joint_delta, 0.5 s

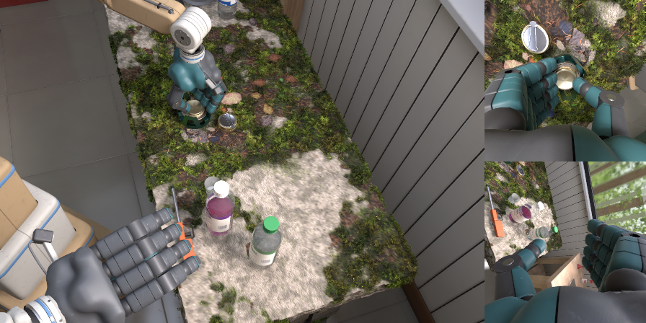R joints 23 8 98 68 -77 -28, 579 -3 365, 32 88 -34, 47 16 87, 79, tips 0 -54 181, 43 51 184, 14 51 184, -14 51 184, -43 51 184. L joints -5 42 95 41 -88 67, 352 496 69, 0 1 -100, -42 -91 -1, 29, tips 0 28 180, 43 -26 183, 14 -26 183, -14 -26 183, -43 -26 183. Torso joints 689. Camera 781 -204 1094, -19 49 -85, 89 45 7

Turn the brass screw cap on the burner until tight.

R501500499499500500501t500499500i500500500m500501500r500500500l500500500 L502495492497503513494t500496500i500504500m500504500r500504500l500504500
